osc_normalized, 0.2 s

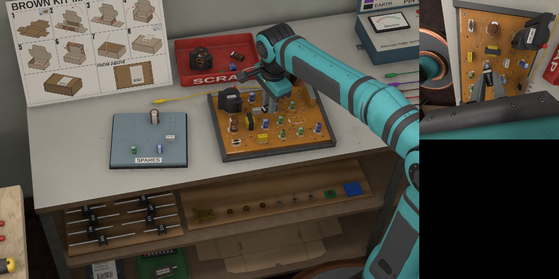R 525 195 899, 0 1 -100, 93 36 0, 17. Camera -687 559 2287, 62 -10 -77, -16 -99 1

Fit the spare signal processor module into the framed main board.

[0.006, -0.275, -0.058, 0.002, -0.004, -0.280, 1.00]
